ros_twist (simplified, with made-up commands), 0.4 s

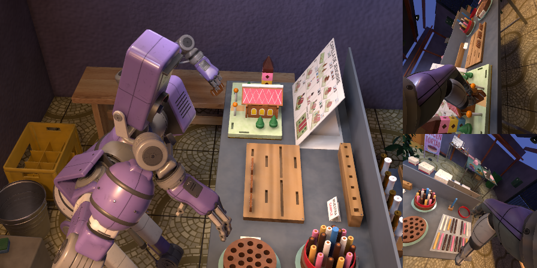R 417 -269 1284, 0 0 -100, 100 0 0, 96, tips 15 -12 123, 21 106 124, 4 106 125, -13 107 122. L 79 646 944, 28 33 -90, -84 53 -7, 0, tips 15 -37 124, 17 -54 126, 7 -45 63, -10 -42 56. Base. Camera 715 -905 2171, -31 68 -66, 92 39 -3

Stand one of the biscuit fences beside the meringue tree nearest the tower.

right_twist: {linear: {x: 0.000, y: 0.000, z: 0.000}, angular: {x: 0.00, y: 0.00, z: 0.00}}
right_gripper: {position: 0.096}
right_thumb: {thumb_x: 0.000, thumb_y: 0.000, thumb_z: 0.000}
right_index: {index_x: 0.000, index_y: 0.000, index_z: 0.000}
right_middle: {middle_x: 0.000, middle_y: 0.000, middle_z: 0.000}
right_ring: {ring_x: 0.000, ring_y: 0.000, ring_z: 0.000}
left_twist: {linear: {x: -0.020, y: 0.085, z: 0.004}, angular: {x: -0.06, y: 0.04, z: 0.98}}
left_gripper: {position: 0.000}
left_thumb: {thumb_x: 0.005, thumb_y: -0.001, thumb_z: -0.001}
left_index: {index_x: 0.000, index_y: 0.000, index_z: 0.000}
left_middle: {middle_x: 0.000, middle_y: 0.000, middle_z: 0.000}
left_ring: {ring_x: 0.000, ring_y: -0.002, ring_z: 0.000}
cmd_vel: {linear: {x: 0.000, y: 0.000}, angular: {z: 0.000}}
